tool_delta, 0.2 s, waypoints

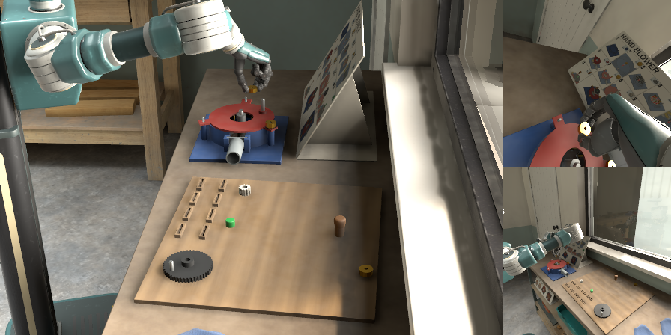R -20 789 1893, 1 100 1, 86 -1 51, 17, tips 14 30 124, 23 62 125, 5 62 125, -10 43 56, -22 42 51. Base. Camera 906, -1 47 88, 100 3 0

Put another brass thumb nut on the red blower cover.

R535505514500500488485t501514496i499492497m500494498r500500500l501500500 B500500500
